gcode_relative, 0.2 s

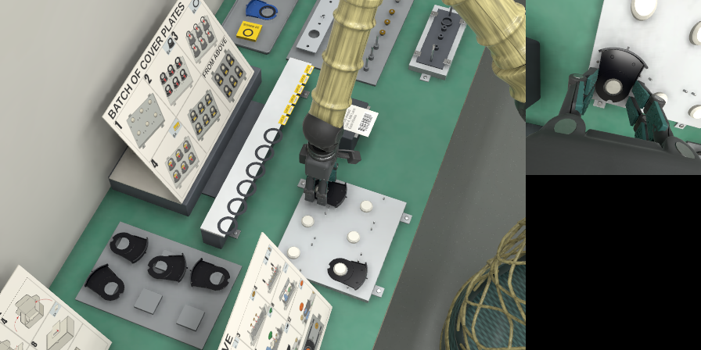R 469 -478 40, 1 1 -100, 82 57 1, 58. Base. Camera 1117 342 1716, -28 -46 -84, -82 57 -4

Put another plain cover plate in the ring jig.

G91 G1 X-0.3 Y0.7 Z-7.7 A0.0 B0.0 C0.0 S53.7
